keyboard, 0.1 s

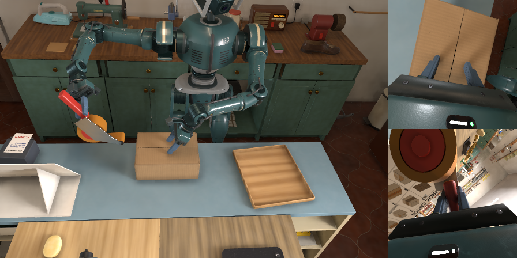R -372 751 834, 27 32 -91, 85 -53 7, 22. L -46 937 864, -50 87 -5, -9 0 100, 59. Base. Camera 1056, 4 69 72, 100 -6 0

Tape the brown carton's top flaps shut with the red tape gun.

R> x22 L> x1
